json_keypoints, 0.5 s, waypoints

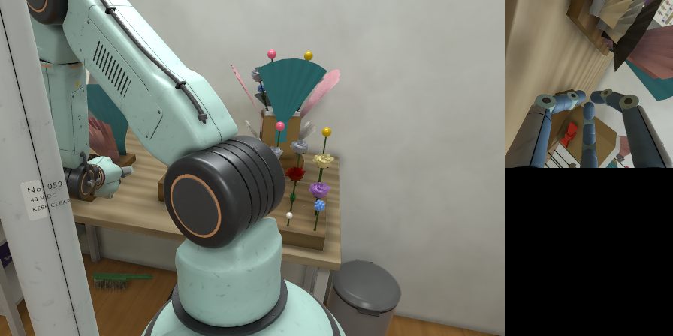R 502 9 68, 71 -53 -47, 31 -37 88, 9, tips 0 -14 144, 10 6 143, -10 6 143. Base. Camera -376 212 570, 71 -51 -47, -55 -83 7
{"arm": {"points": [417.3, 72.7, 125.0, 497.4, 14.8, 55.4, 506.5, 4.0, 81.0], "thumb": [0.0, -14.2, 144.4], "index": [10.4, 5.8, 143.1], "middle": [-10.2, 5.9, 143.1]}, "base": [0.0, 0.0, 0.000]}

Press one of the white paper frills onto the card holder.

{"arm": {"points": [464.8, 137.7, 165.1, 537.4, 114.7, 69.8, 558.6, 92.7, 101.3], "thumb": [0.0, -19.2, 146.5], "index": [17.1, 10.1, 146.5], "middle": [-16.9, 9.8, 146.6]}, "base": [0.3, 0.0, 0.000]}
